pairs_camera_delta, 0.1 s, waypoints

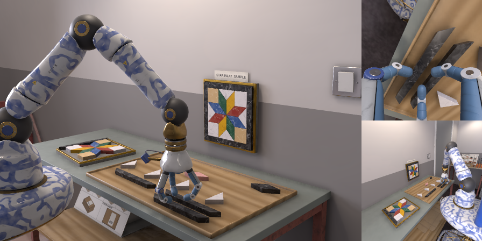R -11 222 1109, 2 97 22, 73 -17 67, 39, tips 0 -28 132, 24 14 133, -24 14 133. Base. Camera 491, -2 -98 -22

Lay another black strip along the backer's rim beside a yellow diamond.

position x=+7 y=+4 z=-9 rotation rx=-0.2 ry=+1.2 rz=+0.0 grip=+1 thumb thumb_x=+0 thumb_y=-1 thumb_z=+0 index index_x=-1 index_y=+0 index_z=+0 middle middle_x=+0 middle_y=+0 middle_z=+0 | base forward=+0 left=+1 turn_left=+0.0
